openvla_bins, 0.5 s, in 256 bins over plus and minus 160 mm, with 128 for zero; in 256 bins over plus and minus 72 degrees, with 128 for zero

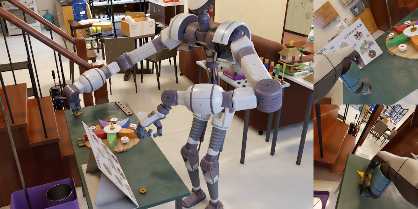R -576 68 2245, 3 90 44, 0 -44 90, 16, tips 24 33 133, 26 83 134, 8 54 93. L -37 175 1607, 4 90 44, 96 -15 22, 23, tips 24 -28 133, 25 -88 135, 8 -54 93. Camera 1819, -3 -90 -43

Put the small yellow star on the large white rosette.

129 127 129 128 128 128 22 128 129 128 130 121 128 128 128 128 128 128 128 128 128 128 50 128 128 128 128 128 128 128 128 128
